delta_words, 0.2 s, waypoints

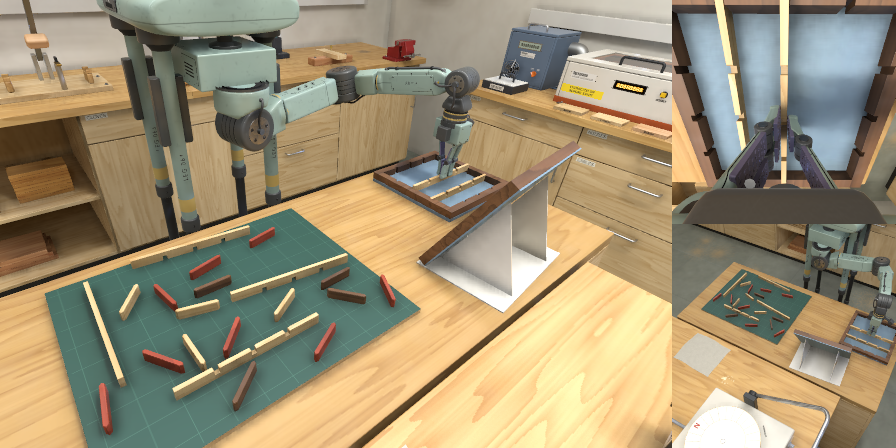R 330 493 1055, 0 100 0, -63 0 77, 7. Base. Camera 548, 2 55 84, 100 -4 0

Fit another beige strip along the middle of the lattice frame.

R right 1 down 7 tipaway 0 close 7 B500500500
